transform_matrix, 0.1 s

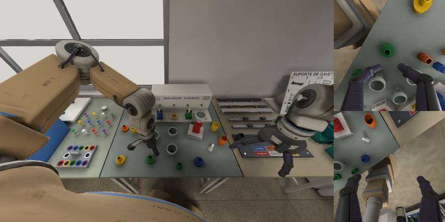R 336 -197 236, -10 3 -99, -27 -96 0, 126, tips 0 -74 146, 0 74 147. L 300 188 88, 4 -3 -100, 50 87 0, 37, tips 0 27 146, 0 -26 146. Base. Head 21 45. Camera 94 29 616, 65 25 -72, 36 -93 0
right matrix: 0.959 -0.267 -0.096 0.336 -0.265 -0.964 0.026 -0.197 -0.100 0.001 -0.995 0.236; gripper: 0.126; thumb: 0.000 -0.074 0.146; index: 0.000 0.074 0.147
left matrix: -0.865 0.500 0.041 0.300 0.500 0.866 -0.026 0.188 -0.049 -0.002 -0.999 0.088; gripper: 0.037; thumb: 0.000 0.027 0.146; index: 0.000 -0.026 0.146
base: 0.000 0.000 0.000
head: 0.365 0.794

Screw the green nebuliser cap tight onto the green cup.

right matrix: 0.959 -0.267 -0.096 0.336 -0.265 -0.964 0.027 -0.197 -0.100 0.000 -0.995 0.236
left matrix: -0.866 0.500 0.004 0.280 0.500 0.866 -0.004 0.194 -0.005 -0.002 -1.000 0.074
